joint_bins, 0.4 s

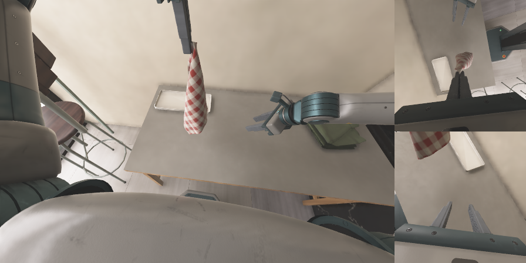R joints 102 58 -118 140 -125 54 -143, 497 -191 210, 38 32 -87, 81 -56 15, 51. L joints 112 31 -77 107 112 -101 -13, 521 93 501, 8 -9 -99, -99 8 -9, 2. Torso joints 695. Base. Head 8 58. Camera 124 9 696, 52 7 -85, 14 -99 0

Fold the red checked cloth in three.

128 128 128 128 128 128 128 102 128 128 128 128 128 128 128 2 128 128 128 128 128 128
